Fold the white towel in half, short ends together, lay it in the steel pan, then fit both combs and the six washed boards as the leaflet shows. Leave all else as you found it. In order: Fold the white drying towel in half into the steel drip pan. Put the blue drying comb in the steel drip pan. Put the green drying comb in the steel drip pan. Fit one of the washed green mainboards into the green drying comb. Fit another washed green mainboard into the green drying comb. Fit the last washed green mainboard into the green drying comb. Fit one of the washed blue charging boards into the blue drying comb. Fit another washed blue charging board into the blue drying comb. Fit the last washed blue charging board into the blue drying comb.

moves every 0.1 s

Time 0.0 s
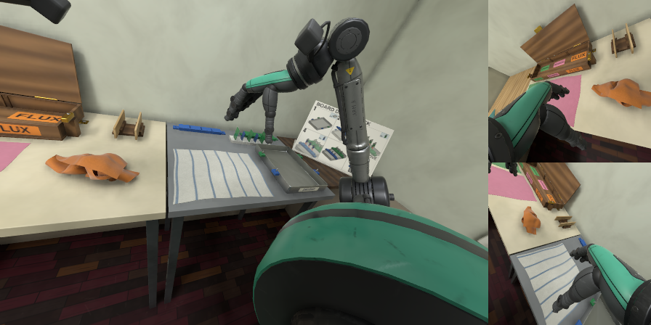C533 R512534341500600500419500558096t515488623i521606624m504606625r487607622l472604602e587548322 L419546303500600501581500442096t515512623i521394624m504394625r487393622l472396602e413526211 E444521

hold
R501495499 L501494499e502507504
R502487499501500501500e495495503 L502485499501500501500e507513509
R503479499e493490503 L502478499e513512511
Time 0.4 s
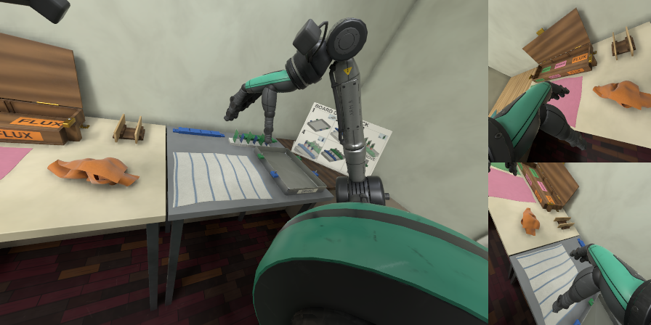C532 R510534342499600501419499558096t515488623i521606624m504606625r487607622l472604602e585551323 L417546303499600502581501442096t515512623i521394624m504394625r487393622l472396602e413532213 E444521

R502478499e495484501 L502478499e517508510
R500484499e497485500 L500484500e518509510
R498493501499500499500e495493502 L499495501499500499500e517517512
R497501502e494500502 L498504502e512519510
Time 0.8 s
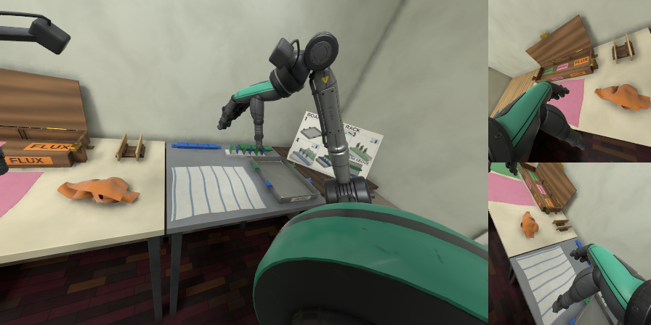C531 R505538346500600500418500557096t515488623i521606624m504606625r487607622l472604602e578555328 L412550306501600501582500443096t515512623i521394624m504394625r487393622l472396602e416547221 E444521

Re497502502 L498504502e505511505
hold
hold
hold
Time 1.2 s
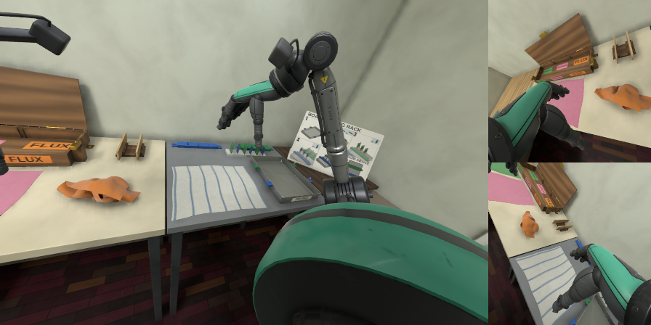C531 R505538345500600500418500557096t515488623i521606624m504606625r487607622l472604602e577555328 L412550306500600501582500443096t515512623i521394624m504394625r487393622l472396602e418549222 E444521

B501499498
L500500500 B504497491
B508493480
B512489470
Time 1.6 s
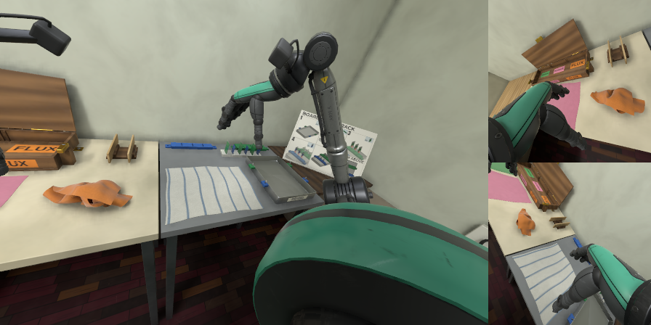C531 R505538345500600500418500557096t515488623i521606624m504606625r487607622l472604602e576555328 L412550306500600501582500443096t515512623i521394624m504394625r487393622l472396602e418549220 E444521

B516486461
B520483451
B523479443
B525476436
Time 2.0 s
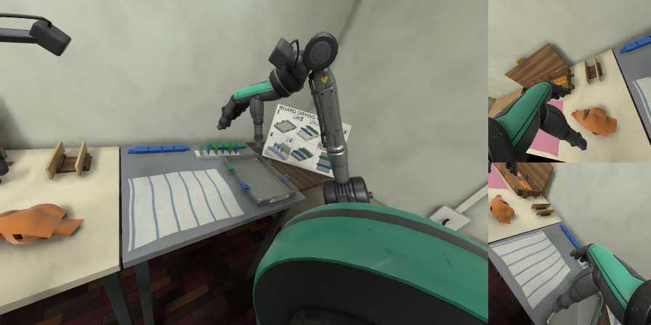C531 R505538345500600500418500557096t515488623i521606624m504606625r487607622l472604602e575555328 L412550306500600501582500443096t515512623i521394624m504394625r487393622l472396602e418549217 E444521

B527474430
B529472425
B531471422
B531471421
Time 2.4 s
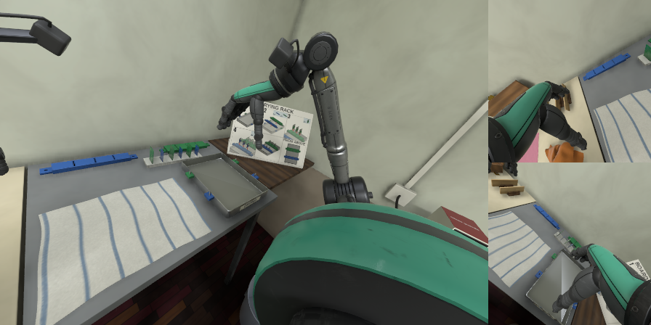C531 R505538345500600500418500557096t515488623i521606624m504606625r487607622l472604602e575555327 L412550306500600501582500443096t515512623i521394624m504394625r487393622l472396602e418549216 E444521

B531470420
B531470421
B530472423
B528473427
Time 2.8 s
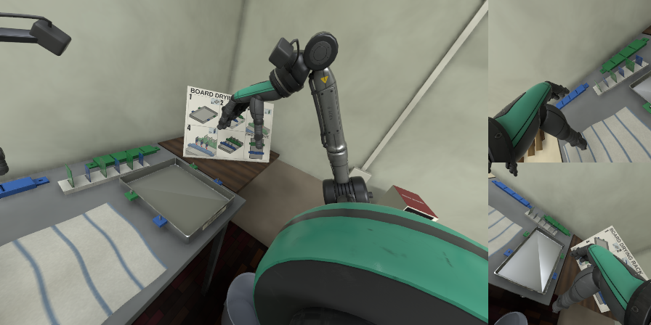C531 R505538345500600500418500557096t515488623i521606624m504606625r487607622l472604602e575555327 L412550306500600501582500443096t515512623i521394624m504394625r487393622l472396602e418549216 E444521

B527475432
B525478439
B521481447
B518483455
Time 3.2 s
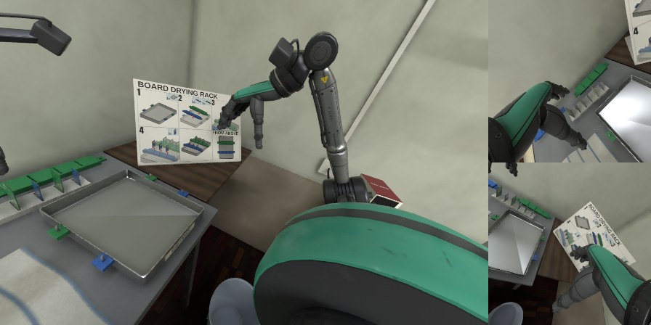C531 R505538345500600500418500557096t515488623i521606624m504606625r487607622l472604602e576555327 L412550306500600500582500443096t515512623i521394624m504394625r487393622l472396602e418549218 E444521

B515487464
B511491474
B506495485
hold
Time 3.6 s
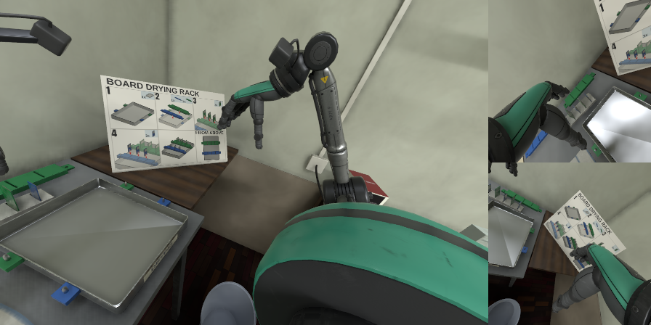C531 R505538345500600500418500557096t515488623i521606624m504606625r487607622l472604602e577555327 L412550306500600500582500443096t515512623i521394624m504394625r487393622l472396602e418549221 E444521

hold
hold
hold
hold
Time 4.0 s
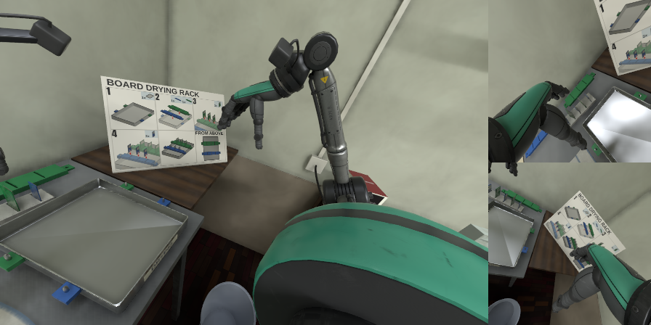C531 R505538345500600500418500557096t515488623i521606624m504606625r487607622l472604602e578555328 L412550306500600501582500443096t515512623i521394624m504394625r487393622l472396602e418549221 E444521

hold
hold
E504501
E522504
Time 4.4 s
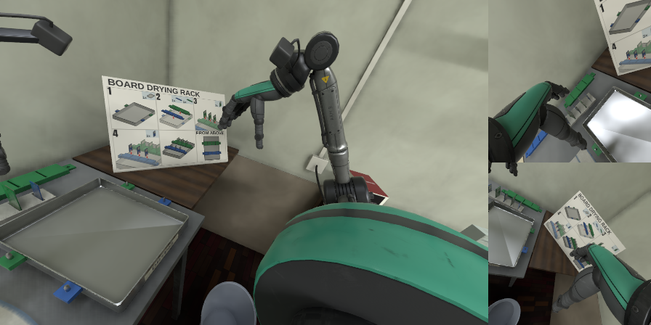C531 R506538345500600500419500558096t515488623i521606624m504606625r487607622l472604602e578555327 L413550307500600501581500442096t515512623i521394624m504394625r487393622l472396602e417549222 E445521

E551510
E586517
E615522
E634526
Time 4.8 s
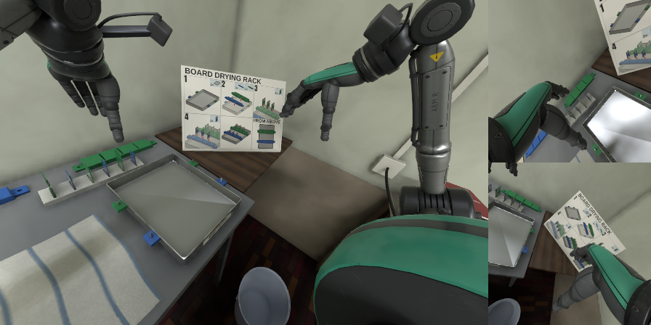C538 R539535339500600500439500579096t515488623i521606624m504606625r487607622l472604602e603552300 L439548329501600501561500421096t515512623i521394624m504394625r487393622l472396602e419546247 E462525

E638527
E629525
E605520
E570514
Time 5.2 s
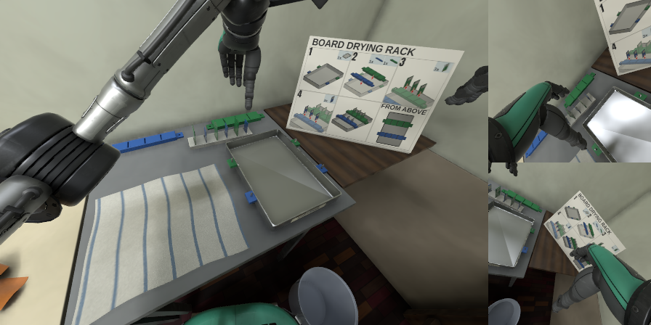C549 R591532303500600500489500599096t515488623i521606624m504606625r487607622l472604602e626549237 L500544346501600500511500401096t515512623i521394624m504394625r487393622l472396602e440543287 E494531

hold
hold
hold
hold
hold
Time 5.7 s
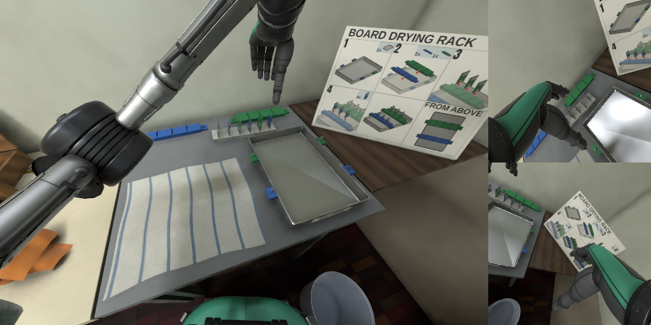C550 R600531292500600500501500600096t515488623i521606624m504606625r487607622l472604602e626548222 L515543346501600500499500400096t515512623i521394624m504394625r487393622l472396602e448542294 E501532

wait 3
Ri501500500r500489501l500498501
Ri502500500m501500500r500458494l502476507
Ri502500500m502500500r502437467l506446496
Rm502500500r503450448l507440468
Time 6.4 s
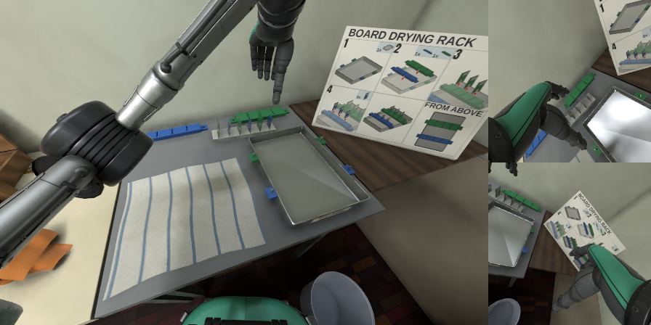C550 R600531292500600500501500600096t515488623i523605624m505606625r488549602l476561605e626548222 L515543346501600500499500400096t515512623i521394624m504394625r487393622l472396602e448542294 E501532

Rl505462455
Rl501489465
Rl500500486
Rr500501495l500501494
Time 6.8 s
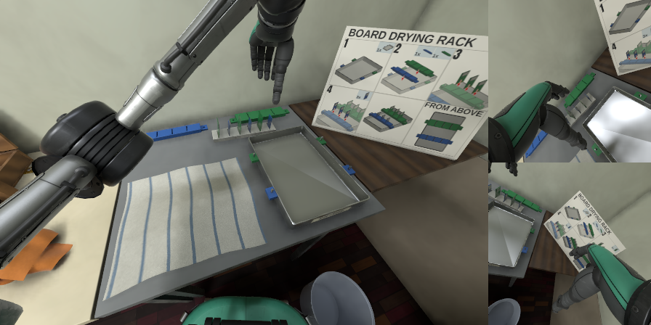C550 R600531292500600500501500600096t515488623i523606624m506606625r490539570l478538562e626548222 L515543346501600500499500400096t515512623i521394624m504394625r487393622l472396602e448542294 E501532

hold
Li501500500r500511501l500502501
Li502500500m501500500r500542494l502524507
Li502500500m502500500r502563467l506554496
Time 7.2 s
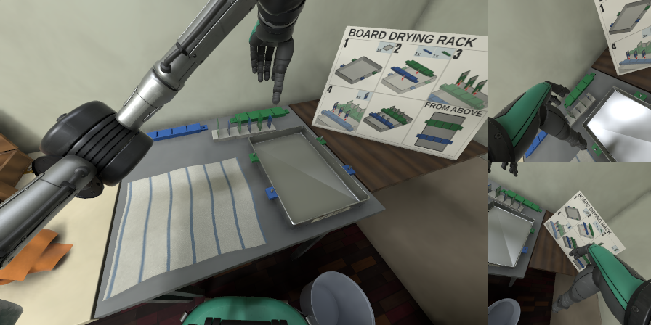C550 R600531292500600500501500600096t515488623i523606624m506606625r490540566l479539560e626548222 L515543346501600500499500400096t515512623i522395624m505394625r487424620l473412608e448542294 E501532

Lr503550448l507561468
Ll505538455
Ll501510465
Ll500500486
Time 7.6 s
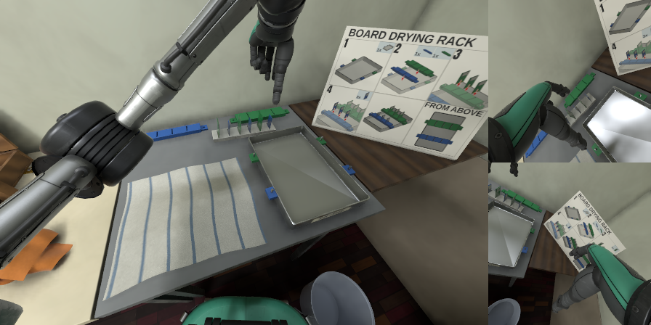C550 R600531292500600500501500600096t515488623i523606624m506606625r490540566l479539560e626548222 L515543346501600500499500400096t515512623i523394624m506394625r490461571l479462566e448542294 E501532

Lr500499495l501500495
Ll500499497
R498500501500500501500
R495501502500501503500 Ll500499499
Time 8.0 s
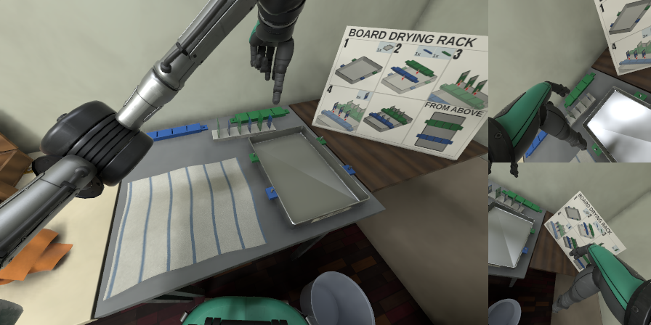C550 R599531292499600500501500600096t515488623i523606624m506606625r490540566l479539560e626548222 L515543346501600500499500400096t515512623i523394624m506394625r490460566l478461560e448542294 E501532

R492502504500501505500
R489503505500501507500
R485503506500501509500
R482503507500502511500e499505504
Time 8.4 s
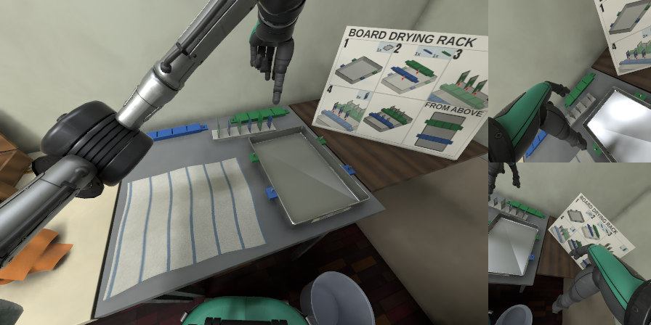C550 R594532294489599500503500600096t515488623i523606624m506606625r490540566l479539560e626548222 L515543346501600500499500400096t515512623i523394624m506394625r490460566l479461560e448542294 E501532

R479504508500503513500e498506506
R475504509499503515500e499505504
R471504509498503517500e499504504
R468503509497504520500e498505506
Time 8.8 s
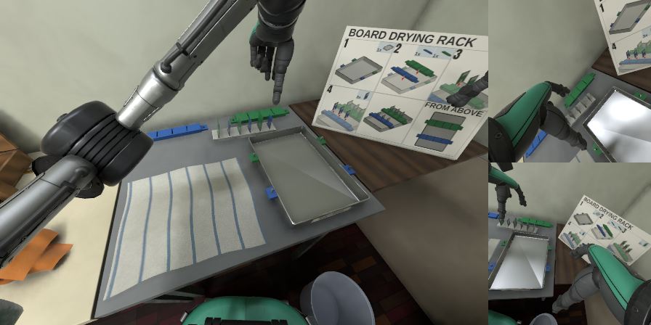C550 R581534298465593498507504600096t515488623i523606624m506606625r490540566l479539560e626550224 L515543346501600500499500400096t515512623i523394624m506394625r490460566l479461560e448542294 E501532

R466502508495505522500e498506506
R463501507493505524500e498506506
R460500506492505526500e498507506
R459499505489506527500e498508506
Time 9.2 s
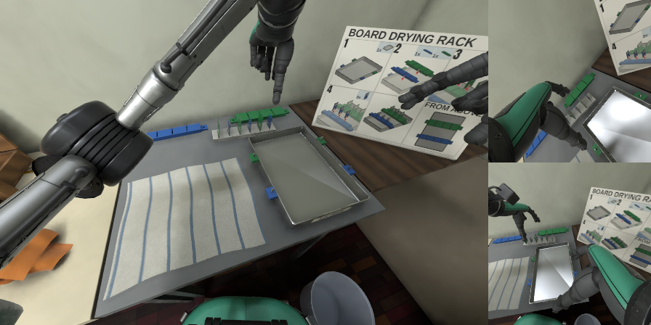C550 R563534301433574492511520597096t515488623i523606624m506606625r490540566l479539560e625552227 L515543345501600500499500400096t515512623i523394624m506394625r490460566l479461560e448542294 E501532

R457497504486506529500e497507509
R456494502483506531500e496507509
R456492500479506532500e496508510
R457490499475506532500e496507510
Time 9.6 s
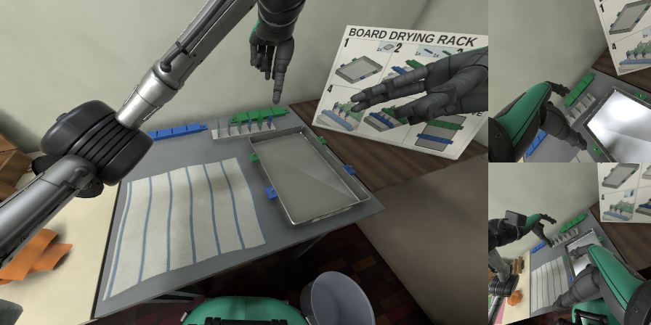C550 R543530301407534483503550586096t515488623i523606624m506606625r490540566l479539560e624554230 L515543345501600500499500400096t515512623i523394624m506394625r490460566l479461560e448542294 E501532

R457489499471506532500e495507512
R459488498467506531500
R461488497463505531500
R463489498459504530500
